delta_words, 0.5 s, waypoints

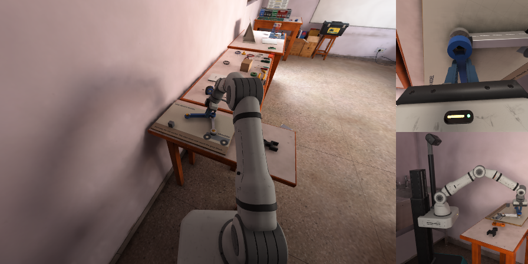R 57 611 731, -34 94 1, 1 1 -100, 16. Base. Camera 657, 0 73 69, 100 0 0

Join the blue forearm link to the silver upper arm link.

R down 12 near 1 tipaway 0 close 16 B500500500
